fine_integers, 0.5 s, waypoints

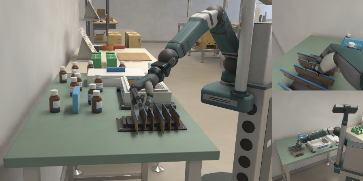R 27 744 59, -48 41 -77, 65 76 0, 0, tips 15 37 124, 17 51 125, 7 43 69. Base. Camera -655 1509 393, 66 -71 -26, -73 -69 2
2726,74426,5898,-8571,-23228,-3075,0,1513,3696,12428,1674,5050,12527,658,4314,6867,0,0,0

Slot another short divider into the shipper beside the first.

1538,76278,13415,-8411,-22879,-3305,0,1550,4439,12196,1697,4770,12432,659,4419,6461,0,0,5
